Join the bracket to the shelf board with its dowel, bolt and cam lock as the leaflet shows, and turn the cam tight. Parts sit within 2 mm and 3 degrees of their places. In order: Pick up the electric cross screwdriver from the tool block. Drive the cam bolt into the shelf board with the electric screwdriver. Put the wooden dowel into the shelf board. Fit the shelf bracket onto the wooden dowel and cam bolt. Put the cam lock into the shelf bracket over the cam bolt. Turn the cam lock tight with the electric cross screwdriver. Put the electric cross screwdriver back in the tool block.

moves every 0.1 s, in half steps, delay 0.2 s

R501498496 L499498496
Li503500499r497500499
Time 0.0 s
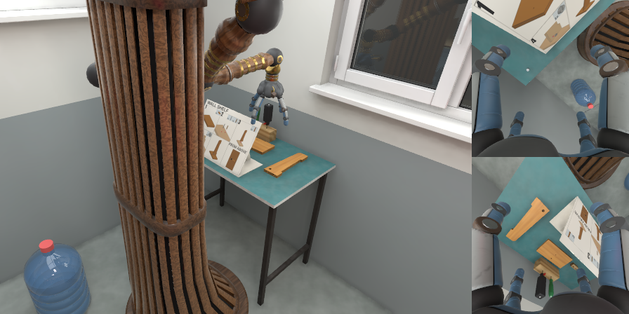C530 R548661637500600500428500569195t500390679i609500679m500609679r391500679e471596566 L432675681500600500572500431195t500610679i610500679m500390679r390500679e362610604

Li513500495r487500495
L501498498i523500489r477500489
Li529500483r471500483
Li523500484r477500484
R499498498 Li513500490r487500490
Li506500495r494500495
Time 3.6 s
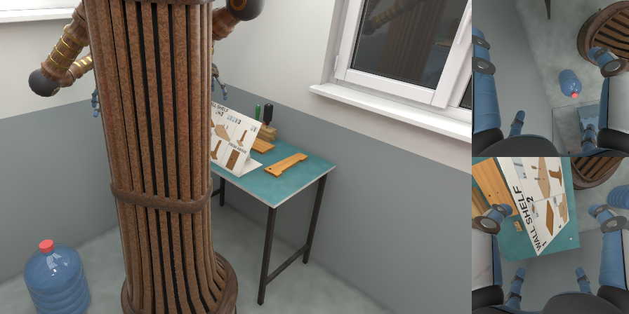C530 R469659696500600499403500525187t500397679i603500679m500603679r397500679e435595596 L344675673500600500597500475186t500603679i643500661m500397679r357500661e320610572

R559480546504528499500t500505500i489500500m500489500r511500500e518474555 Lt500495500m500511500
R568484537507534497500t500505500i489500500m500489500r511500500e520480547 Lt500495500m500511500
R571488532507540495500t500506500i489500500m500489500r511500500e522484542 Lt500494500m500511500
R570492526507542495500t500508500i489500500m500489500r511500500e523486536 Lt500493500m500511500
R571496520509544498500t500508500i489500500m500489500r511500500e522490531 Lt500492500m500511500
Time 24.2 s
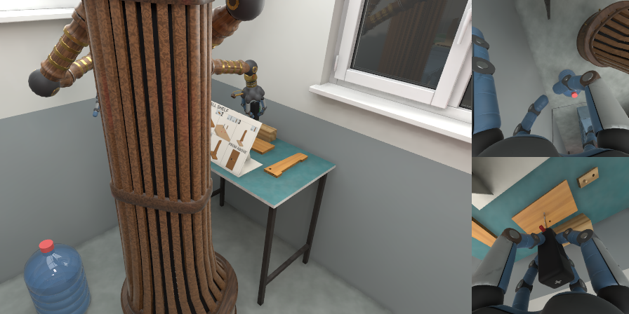C530 R536687703517597517548477585037t500472677i529499677m503528677r474503676e454595618 L344675673500600500597500475020t500520663i643500660m500480663r354500657e320610572

hold
hold
hold
hold
R501520494
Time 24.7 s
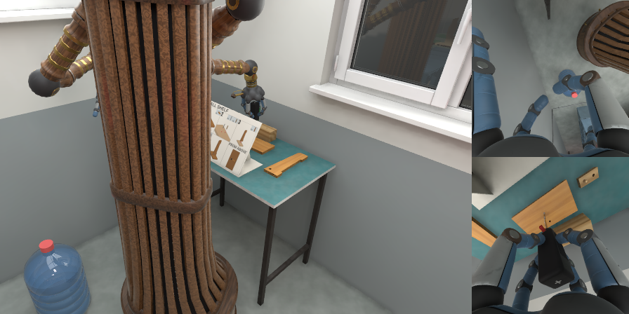C530 R536687703517597517548477585037t500472677i529499677m503528677r474503676e455595618 L344675673500600500597500475020t500520663i643500660m500480663r354500657e320610572

hold
hold
R503522495
hold
hold
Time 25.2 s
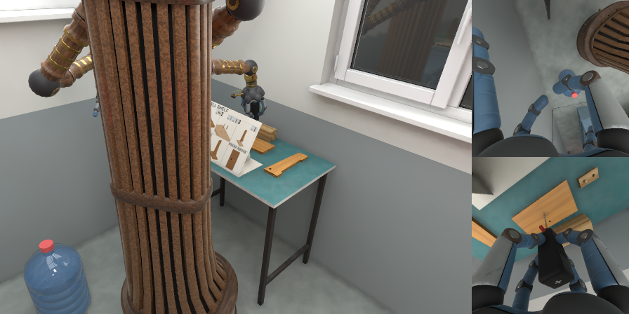C530 R536687703517597517548477585037t500472677i529499677m503528677r474503676e454595618 L344675673500600500597500475020t500520663i643500660m500480663r354500657e320610572

R501520494
hold
hold
R503522495
hold
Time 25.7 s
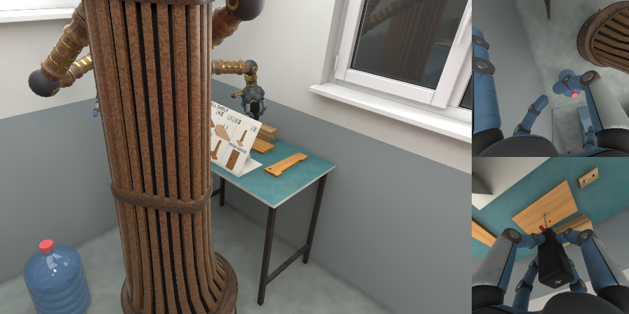C530 R536687703517597517548477585037t500472677i529499677m503528677r474503676e454595618 L344675673500600500597500475020t500520663i643500660m500480663r354500657e320610572

hold
hold
hold
R501520496
hold
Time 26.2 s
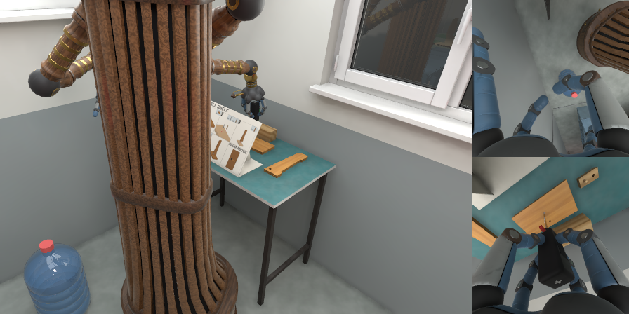C530 R536687703517597517548477585037t500472677i529499677m503528677r474503676e455595618 L344675673500600500597500475020t500520663i643500660m500480663r354500657e320610572

R503522495
hold
hold
R501520494
hold
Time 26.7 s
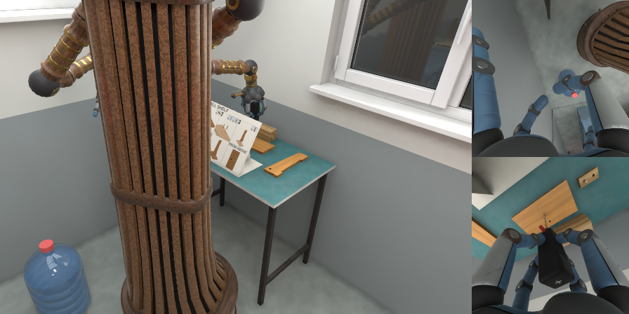C530 R536687703517597517548477585037t500472677i529499677m503528677r474503676e455595618 L344675673500600500597500475020t500520663i643500660m500480663r354500657e320610572

R503522495
R503522495
hold
hold
hold
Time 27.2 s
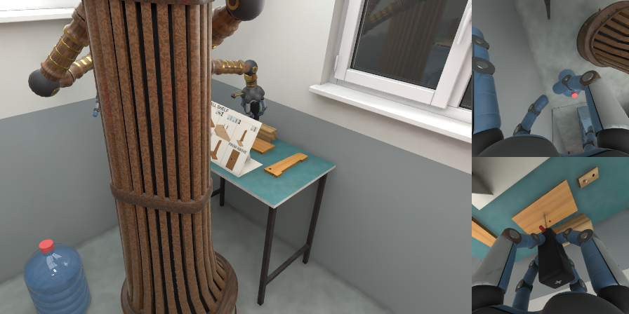C530 R536687703517597517548477585037t500472677i529499677m503528677r474503676e455595618 L344675673500600500597500475020t500520663i643500660m500480663r354500657e320610572

hold
R501520494
hold
hold
R503522495
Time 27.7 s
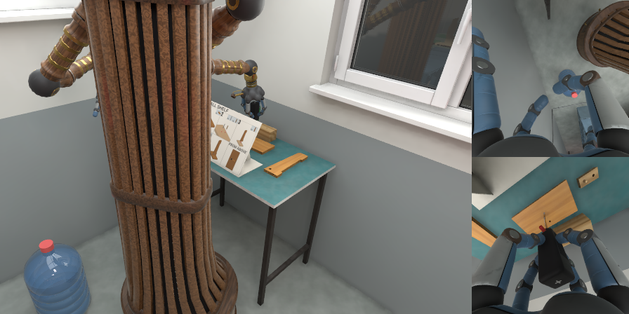C530 R536687703517597517548477585037t500472677i529499677m503528677r474503676e455595618 L344675673500600500597500475020t500520663i643500660m500480663r354500657e320610572

hold
hold
hold
hold
hold
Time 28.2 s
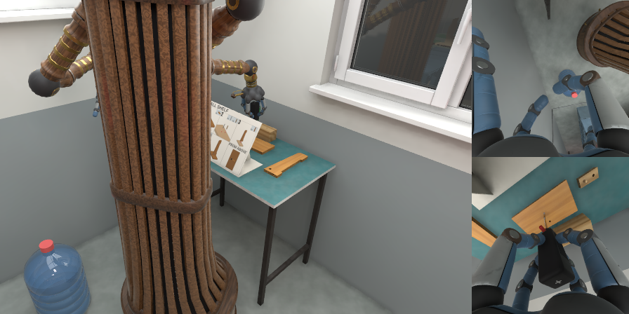C530 R536687703517597517548477585037t500472677i529499677m503528677r474503676e455595618 L344675673500600500597500475020t500520663i643500660m500480663r354500657e320610572

R503520495
hold
hold
R501522494
hold
